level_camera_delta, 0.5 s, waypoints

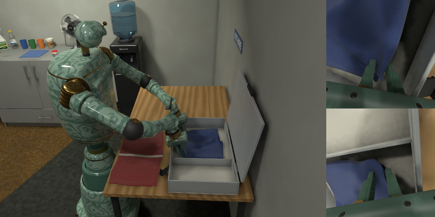R 65 951 1100, 32 95 -6, -94 32 8, 22. L 77 953 1296, 33 94 -6, -94 33 7, 22. Base. Camera 997, -2 52 86, 100 5 0

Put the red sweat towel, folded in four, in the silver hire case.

R479453502500500500502 L480453502500500500503 B500500500
